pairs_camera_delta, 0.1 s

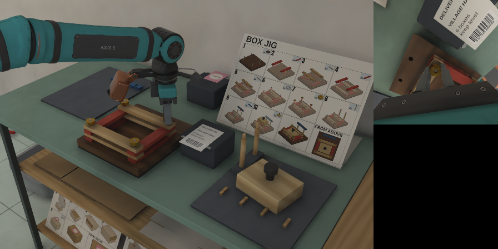R -57 -22 1206, 1 84 54, 14 53 -84, 25. Base. Camera 730, -1 -84 -54

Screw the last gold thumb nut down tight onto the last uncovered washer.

position x=+0 y=+0 z=+1 rotation rx=+0.1 ry=+12.5 rz=+8.1 grip=-25 | base forward=+0 left=+0 turn_left=+0.0
